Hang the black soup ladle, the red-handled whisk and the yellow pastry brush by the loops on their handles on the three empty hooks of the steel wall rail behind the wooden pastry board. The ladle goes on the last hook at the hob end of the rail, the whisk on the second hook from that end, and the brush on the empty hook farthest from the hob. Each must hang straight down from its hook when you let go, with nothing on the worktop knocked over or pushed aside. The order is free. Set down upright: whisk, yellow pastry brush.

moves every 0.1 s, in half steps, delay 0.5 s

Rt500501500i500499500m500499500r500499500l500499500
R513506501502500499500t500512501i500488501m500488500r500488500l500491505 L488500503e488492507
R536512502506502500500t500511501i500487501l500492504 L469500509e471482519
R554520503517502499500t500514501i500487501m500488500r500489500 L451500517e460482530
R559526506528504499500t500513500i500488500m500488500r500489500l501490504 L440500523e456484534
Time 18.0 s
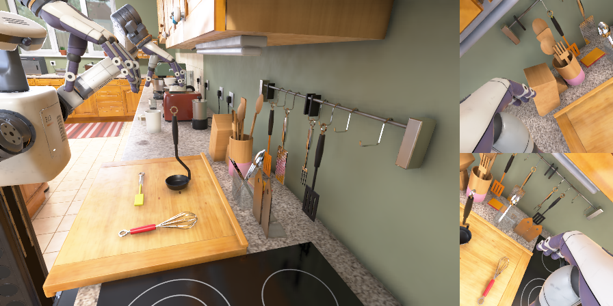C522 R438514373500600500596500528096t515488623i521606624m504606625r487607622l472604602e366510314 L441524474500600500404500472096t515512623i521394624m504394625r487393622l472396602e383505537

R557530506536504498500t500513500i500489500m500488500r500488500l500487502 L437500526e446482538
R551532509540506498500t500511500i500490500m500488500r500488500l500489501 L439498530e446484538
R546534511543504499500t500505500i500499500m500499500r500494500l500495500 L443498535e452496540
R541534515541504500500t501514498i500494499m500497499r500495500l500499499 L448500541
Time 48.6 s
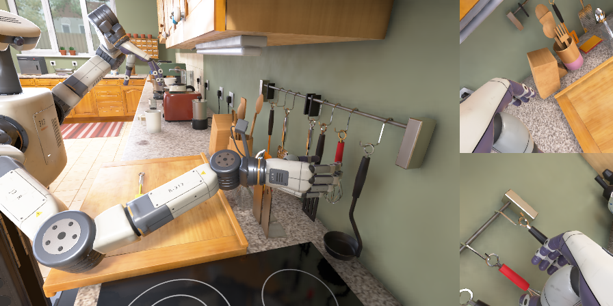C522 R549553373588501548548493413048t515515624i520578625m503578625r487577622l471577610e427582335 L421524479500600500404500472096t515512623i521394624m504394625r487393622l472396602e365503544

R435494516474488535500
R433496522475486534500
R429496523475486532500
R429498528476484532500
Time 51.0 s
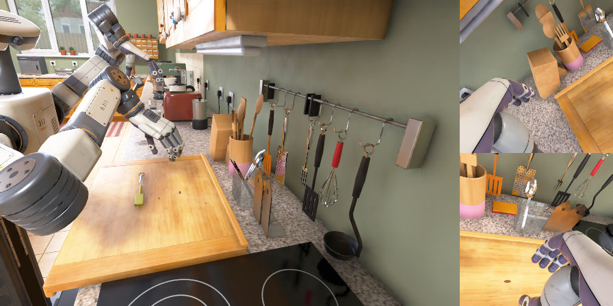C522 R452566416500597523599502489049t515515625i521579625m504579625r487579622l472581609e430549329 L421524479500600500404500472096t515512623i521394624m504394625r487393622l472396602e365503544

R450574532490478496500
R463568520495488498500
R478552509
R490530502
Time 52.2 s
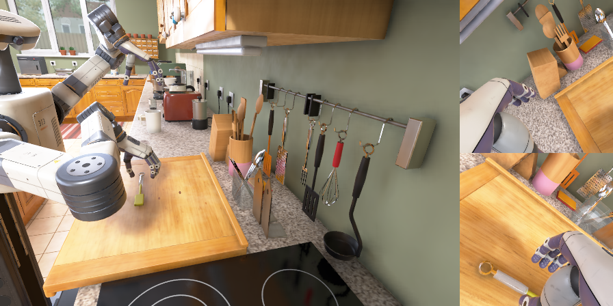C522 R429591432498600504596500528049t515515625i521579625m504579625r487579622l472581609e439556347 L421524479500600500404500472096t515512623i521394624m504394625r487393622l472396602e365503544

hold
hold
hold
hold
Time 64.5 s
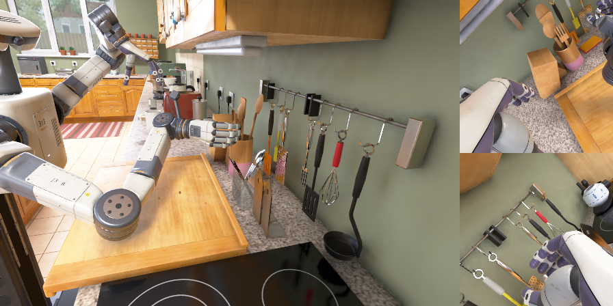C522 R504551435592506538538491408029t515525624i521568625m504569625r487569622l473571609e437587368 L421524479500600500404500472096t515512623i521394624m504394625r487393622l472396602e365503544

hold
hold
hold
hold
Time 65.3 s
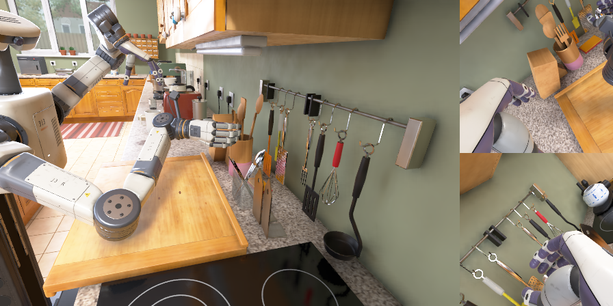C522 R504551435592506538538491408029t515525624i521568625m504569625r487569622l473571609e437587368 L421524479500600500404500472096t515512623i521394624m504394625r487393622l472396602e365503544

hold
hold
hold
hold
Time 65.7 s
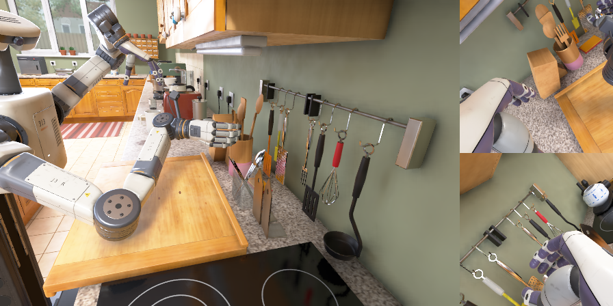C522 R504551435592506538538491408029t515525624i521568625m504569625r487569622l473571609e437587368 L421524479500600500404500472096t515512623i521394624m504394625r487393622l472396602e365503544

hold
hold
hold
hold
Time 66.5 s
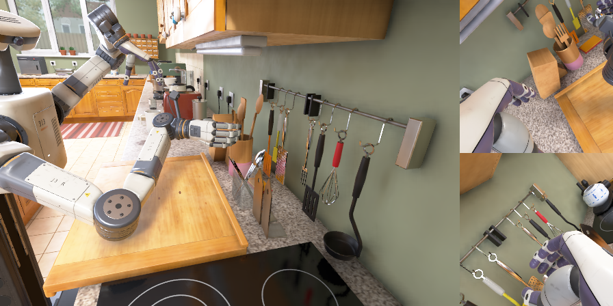C522 R504551435592506538538491408029t515525624i521568625m504569625r487569622l473571609e437587368 L421524479500600500404500472096t515512623i521394624m504394625r487393622l472396602e365503544

hold
hold
hold
hold
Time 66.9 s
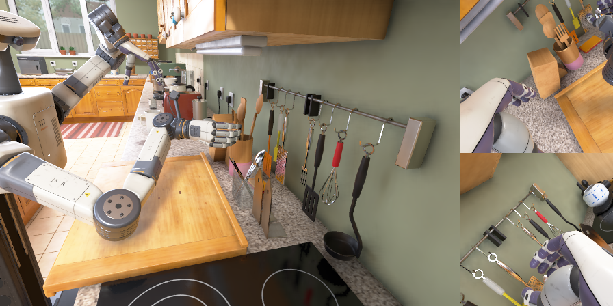C522 R504551435592506538538491408029t515525624i521568625m504569625r487569622l473571609e437587368 L421524479500600500404500472096t515512623i521394624m504394625r487393622l472396602e365503544

hold
hold
hold
hold
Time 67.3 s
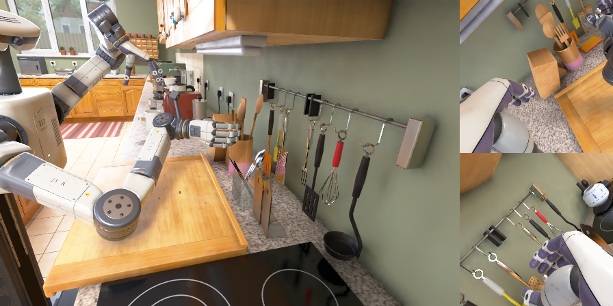C522 R504551435592506538538491408029t515525624i521568625m504569625r487569622l473571609e437587368 L421524479500600500404500472096t515512623i521394624m504394625r487393622l472396602e365503544

hold
hold
hold
hold
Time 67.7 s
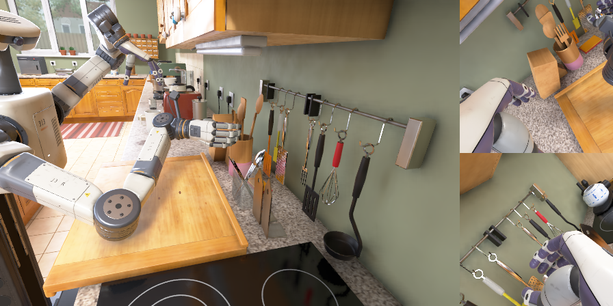C522 R504551435592506538538491408029t515525624i521568625m504569625r487569622l473571609e437587368 L421524479500600500404500472096t515512623i521394624m504394625r487393622l472396602e365503544

hold
hold
hold
hold
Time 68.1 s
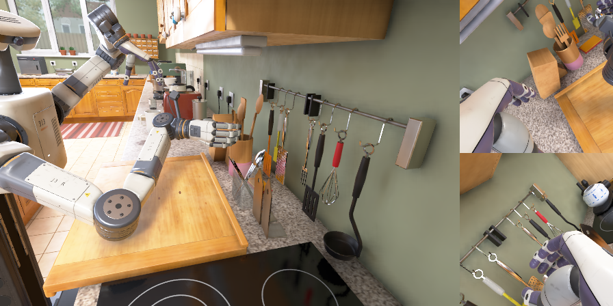C522 R504551435592506538538491408029t515525624i521568625m504569625r487569622l473571609e437587368 L421524479500600500404500472096t515512623i521394624m504394625r487393622l472396602e365503544

done
